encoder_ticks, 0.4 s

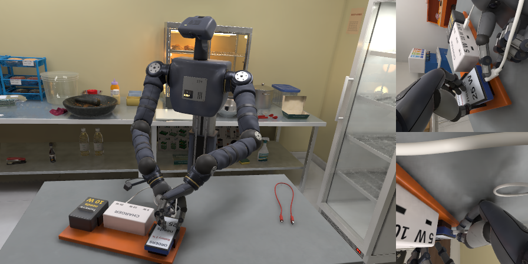R joints 40 -1 -45 54 63 -39 163, 661 127 39, 69 72 0, -28 27 -92, 0, tips 9 34 125, 17 50 125, 6 45 63, -10 43 56, -22 41 51. L joints 51 21 -45 60 55 -43 -63, 743 158 70, 55 19 -81, -35 94 -1, 28, tips 15 -25 124, 21 -68 125, 4 -68 125, -12 -69 122, -28 -71 109. Torso joints 771. Base. Camera 1413 431 666, -89 -27 -35, -31 95 6
2505,2037,1535,2668,2767,1606,3898,0,9,34,125,17,50,125,6,45,63,-10,43,56,-22,41,51,2627,2286,1540,2727,2679,1555,1329,28,15,-25,124,21,-68,125,4,-68,125,-12,-69,122,-28,-71,109,771,0,0,2048

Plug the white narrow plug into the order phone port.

2534,2021,1545,2619,2793,1578,3890,0,18,61,115,22,25,112,6,45,63,-10,43,57,-21,41,52,2630,2275,1536,2699,2685,1558,1315,33,15,-26,125,23,-78,127,4,-69,125,-12,-69,122,-28,-71,109,771,0,0,2048
